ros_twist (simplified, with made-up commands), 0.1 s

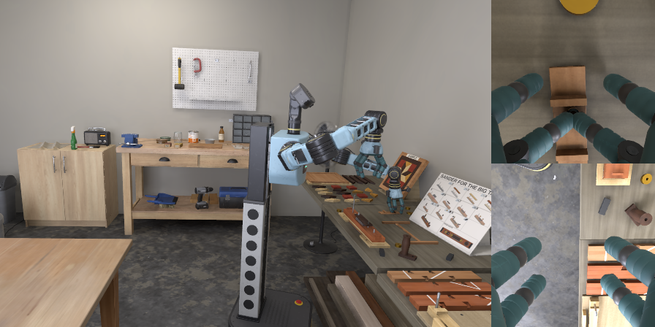R 390 -249 348, 0 0 -100, 95 30 0, 50, tips 19 -33 131, 19 33 131, -19 33 131, -19 -33 131. L 627 338 21, 14 4 -99, 30 -95 0, 48, tips 19 32 131, 19 -32 131, -19 -6 129, -19 6 129. Base. Camera 215 -1669 660, -23 95 -21, 97 24 4

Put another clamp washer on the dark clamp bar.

right_twist: {linear: {x: 0.000, y: 0.000, z: 0.000}, angular: {x: 0.00, y: 0.00, z: 0.00}}
right_gripper: {position: 0.050}
right_thumb: {thumb_x: 0.000, thumb_y: 0.000, thumb_z: 0.000}
right_index: {index_x: 0.000, index_y: 0.000, index_z: 0.000}
right_middle: {middle_x: 0.000, middle_y: 0.000, middle_z: 0.000}
right_ring: {ring_x: 0.000, ring_y: 0.000, ring_z: 0.000}
left_twist: {linear: {x: -0.021, y: -0.009, z: 0.053}, angular: {x: 0.09, y: 0.04, z: -0.09}}
left_gripper: {position: 0.048}
left_thumb: {thumb_x: 0.000, thumb_y: 0.000, thumb_z: 0.000}
left_index: {index_x: 0.000, index_y: 0.000, index_z: 0.000}
left_middle: {middle_x: 0.000, middle_y: 0.000, middle_z: 0.000}
left_ring: {ring_x: 0.000, ring_y: 0.000, ring_z: 0.000}
cmd_vel: {linear: {x: 0.000, y: 0.000}, angular: {z: 0.00}}
